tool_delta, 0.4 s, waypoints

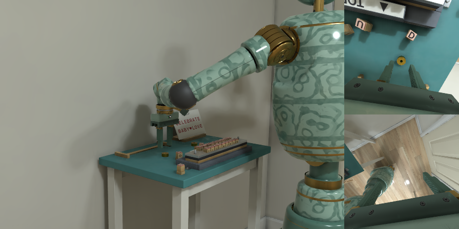R 683 96 1985, 0 100 0, 78 0 63, 110. L -25 388 1584, 0 100 0, -67 0 -74, 41. Base. Camera 438, 0 17 99, 100 -1 0

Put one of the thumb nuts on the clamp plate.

R500500500 L501498536500500508500 B500500500
